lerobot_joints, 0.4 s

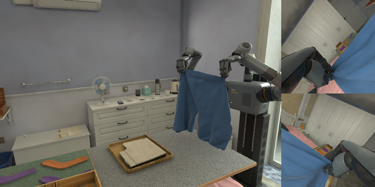R joints 89 71 -38 101 80 -78 44, 619 -167 1380, 30 23 -93, 93 16 34, 0, tips 16 37 124, 24 50 125, 6 49 125, -13 47 121. L joints 93 63 -42 101 63 -92 41, 619 163 1383, 37 11 -92, -92 17 -35, 0, tips 16 -34 122, 23 -47 124, 6 -46 124, -13 -48 121. Torso joints 640. Base. Camera 1615 845 1541, -51 -83 -22, -85 53 -3
{"right_j1.pos": 88.6, "right_j2.pos": 71.1, "right_j3.pos": -38.2, "right_j4.pos": 100.5, "right_j5.pos": 80.0, "right_j6.pos": -78.0, "right_j7.pos": 44.5, "right_grip.pos": 0, "right_thumb_x.pos": 16.5, "right_thumb_y.pos": 36.8, "right_thumb_z.pos": 123.9, "right_index_x.pos": 23.7, "right_index_y.pos": 50.2, "right_index_z.pos": 124.8, "right_middle_x.pos": 5.6, "right_middle_y.pos": 49.1, "right_middle_z.pos": 125.4, "right_ring_x.pos": -12.6, "right_ring_y.pos": 47.4, "right_ring_z.pos": 120.6, "left_j1.pos": 93.1, "left_j2.pos": 63.2, "left_j3.pos": -41.9, "left_j4.pos": 101.4, "left_j5.pos": 63.0, "left_j6.pos": -91.5, "left_j7.pos": 40.6, "left_grip.pos": 0, "left_thumb_x.pos": 16.2, "left_thumb_y.pos": -33.6, "left_thumb_z.pos": 122.3, "left_index_x.pos": 23.5, "left_index_y.pos": -47.1, "left_index_z.pos": 123.8, "left_middle_x.pos": 5.6, "left_middle_y.pos": -46.0, "left_middle_z.pos": 124.0, "left_ring_x.pos": -12.6, "left_ring_y.pos": -47.9, "left_ring_z.pos": 121.3, "t1.pos": 640.5, "forward.pos": 0.0, "left.pos": 0.0, "turn_left.pos": 0.0}

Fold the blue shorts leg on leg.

{"right_j1.pos": 88.6, "right_j2.pos": 71.1, "right_j3.pos": -38.1, "right_j4.pos": 100.5, "right_j5.pos": 80.1, "right_j6.pos": -78.0, "right_j7.pos": 44.5, "right_grip.pos": 0, "right_thumb_x.pos": 21.7, "right_thumb_y.pos": 73.2, "right_thumb_z.pos": 105.6, "right_index_x.pos": 21.8, "right_index_y.pos": 28.3, "right_index_z.pos": 114.1, "right_middle_x.pos": 5.6, "right_middle_y.pos": 36.8, "right_middle_z.pos": 118.6, "right_ring_x.pos": -12.1, "right_ring_y.pos": 47.2, "right_ring_z.pos": 120.4, "left_j1.pos": 93.2, "left_j2.pos": 63.2, "left_j3.pos": -41.9, "left_j4.pos": 101.5, "left_j5.pos": 63.1, "left_j6.pos": -91.6, "left_j7.pos": 40.6, "left_grip.pos": 0, "left_thumb_x.pos": 20.5, "left_thumb_y.pos": -64.1, "left_thumb_z.pos": 108.6, "left_index_x.pos": 22.4, "left_index_y.pos": -28.5, "left_index_z.pos": 114.8, "left_middle_x.pos": 5.6, "left_middle_y.pos": -36.9, "left_middle_z.pos": 118.5, "left_ring_x.pos": -12.2, "left_ring_y.pos": -47.9, "left_ring_z.pos": 121.3, "t1.pos": 640.6, "forward.pos": 0.0, "left.pos": 0.0, "turn_left.pos": 0.0}
